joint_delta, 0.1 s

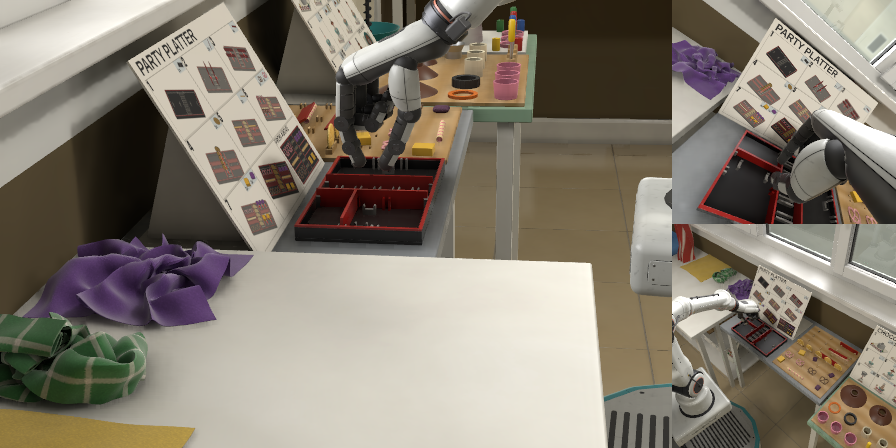R joints -29 -7 129 -52 32 56, 534 202 825, 8 1 -100, 100 -1 8, 6, tips 22 47 176, 23 85 178, 9 62 105, -14 57 94, -31 55 85. Torso joints 307. Base. Camera 168 1582 1266, 27 -89 -35, -96 -28 -4

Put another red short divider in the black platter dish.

R587504489612451352501t500500500i500500500m500500500r500500500l501500500 B500500500
